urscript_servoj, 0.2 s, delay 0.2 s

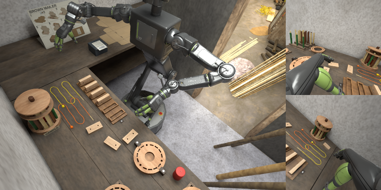R joints 61 67 -37 117 -113 89 -142, 468 -325 268, 0 0 -100, 100 0 0, 96, tips 15 -12 123, 21 106 124, 4 106 125, -13 107 122, -28 104 102. L joints 12 87 -41 132 -13 -31 148, 446 261 162, 48 -64 -60, -86 -47 -19, 96, tips 15 12 123, 24 -104 125, 6 -106 125, -10 -40 66, -22 -39 59. Torso joints 456. Base. Camera 939 602 1001, -53 -35 -77, -64 76 9
servoj([1.0597, 1.1767, -0.6455, 2.0355, -1.9798, 1.5613, -2.4719]) # right
rq_move(0) # right
set_thumb([0.015, -0.012, 0.123]) # right
set_index([0.021, 0.106, 0.124]) # right
set_middle([0.004, 0.106, 0.125]) # right
set_ring([-0.013, 0.107, 0.122]) # right
set_little([-0.028, 0.104, 0.102]) # right
servoj([0.2082, 1.5180, -0.7215, 2.3059, -0.2223, -0.5425, 2.5896]) # left
rq_move(0) # left
set_thumb([0.015, 0.012, 0.123]) # left
set_index([0.024, -0.104, 0.125]) # left
set_middle([0.006, -0.106, 0.125]) # left
set_ring([-0.010, -0.040, 0.066]) # left
set_little([-0.022, -0.039, 0.059]) # left
set_torso([0.456])
set_base([0.000, 0.000, 0.0000])

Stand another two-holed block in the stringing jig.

servoj([0.3250, 1.4618, -0.7367, 2.2856, 0.1070, -0.6006, 2.1642]) # left
set_index([0.024, -0.105, 0.124]) # left
set_little([-0.021, -0.039, 0.059]) # left
set_base([0.000, 0.000, 0.0002])
